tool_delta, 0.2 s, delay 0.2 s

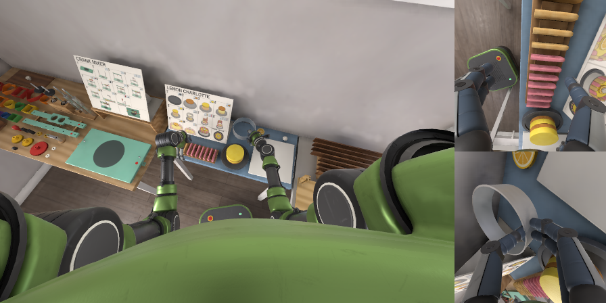R 139 861 495, -19 82 54, 29 57 -77, 1, tips 0 -10 145, 12 8 147, -12 8 146. L -242 825 396, 0 100 -1, 29 1 96, 116, tips 0 67 145, 12 -66 146, -12 -66 146. Base. Camera 933, 0 91 42, 100 0 0

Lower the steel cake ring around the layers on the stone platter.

R488479400503487467499t500511495i500490496m500493497 L542543558499501499501t500500500i500500500m500500500 B500500500
